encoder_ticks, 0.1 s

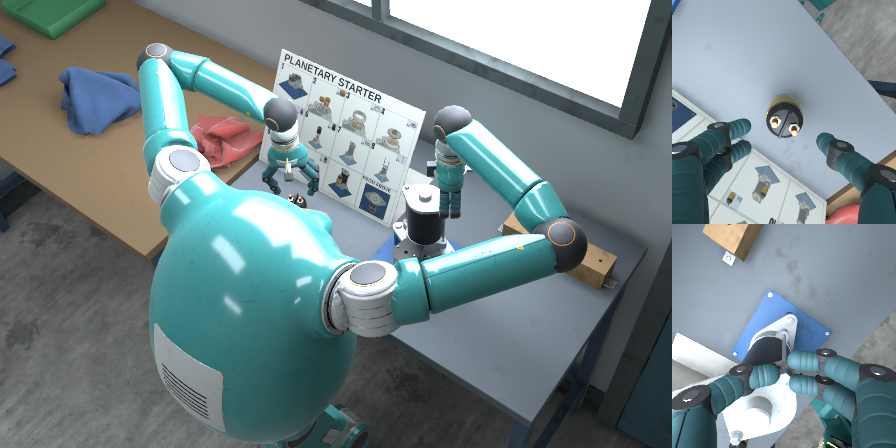R joints 92 63 -59 118 100 -98 -141, 395 -157 220, -1 0 -100, -80 -60 0, 7, tips 0 -13 130, 12 11 131, -12 11 131. L joints 84 78 -73 141 -92 81 -147, 308 210 121, 1 0 -100, -65 76 0, 62, tips 0 40 146, 12 -39 147, -12 -39 147. Torso joints 466. Base. Camera -500 -706 1465, 45 44 -78, 63 -77 -8
3090,2770,1382,3394,3184,932,446,7,0,-13,130,12,11,131,-12,11,131,3009,2936,1216,3649,997,2970,371,62,0,40,146,12,-39,147,-12,-39,147,466,0,0,2048

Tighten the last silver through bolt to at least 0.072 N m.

3091,2769,1381,3394,3184,932,446,0,0,-9,130,12,6,131,-12,8,131,3008,2936,1216,3649,997,2970,371,63,0,40,146,12,-39,147,-12,-40,147,466,0,0,2048
